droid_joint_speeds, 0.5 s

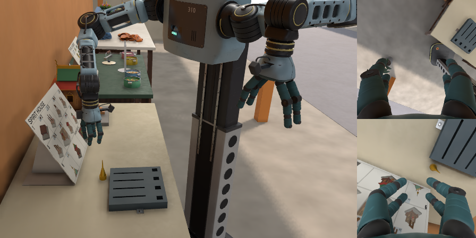R joints 68 39 -109 95 67 -60 -15, 416 -165 890, 0 0 -100, 18 98 0, 38, tips 18 -27 131, 19 27 131, -19 27 131, -19 -27 131. L joints 56 116 -53 114 -74 89 -87, 304 506 1215, 0 0 -100, 0 -100 0, 112, tips 19 66 131, 19 -66 131, -19 -66 131, -19 66 131. Torso joints 876. Base. Camera 951 906 1500, -62 -68 -40, -75 65 6

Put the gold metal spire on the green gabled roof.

[0.00, 0.00, 0.00, -0.01, 0.00, 0.00, -0.01, 0.66, 0.000, 0.000, 0.000, 0.000, 0.000, 0.000, 0.000, 0.000, 0.000, 0.000, 0.000, 0.000, 0.00, -0.01, 0.01, 0.00, 0.00, 0.00, 0.01, 0.00, 0.000, 0.000, 0.000, 0.000, 0.000, 0.000, 0.000, 0.000, 0.000, 0.000, 0.000, 0.000, 0.000, -0.012, 0.015, 0.274]
